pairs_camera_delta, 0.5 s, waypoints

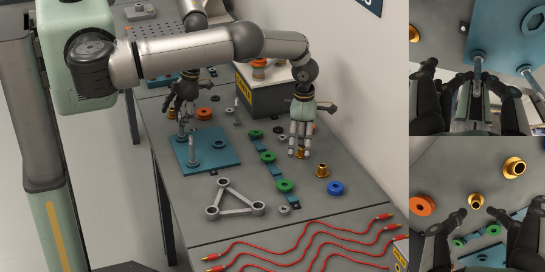R 299 8 1754, 6 83 56, -25 56 -79, 36, tips 0 -28 145, 23 100 132, 0 26 147, -23 103 129. L -75 -53 1843, -19 87 45, 46 49 -74, 10, tips 0 16 145, 23 -78 145, 0 -12 146, -23 -78 145. Base. Camera 1067, -6 -83 -56

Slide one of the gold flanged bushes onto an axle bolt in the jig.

R: position x=+4 y=+25 z=+19 grip=-10 thumb thumb_x=+0 thumb_y=+5 thumb_z=+0 index index_x=+0 index_y=+3 index_z=-2 middle middle_x=+0 middle_y=-5 middle_z=+0 ring ring_x=+0 ring_y=+0 ring_z=+0 | L: position x=+0 y=+3 z=+2 grip=-2 thumb thumb_x=+0 thumb_y=+1 thumb_z=+0 index index_x=+0 index_y=+0 index_z=+0 middle middle_x=+0 middle_y=-1 middle_z=+0 ring ring_x=+0 ring_y=+0 ring_z=+0 | base forward=+0 left=+0 turn_left=+0.0
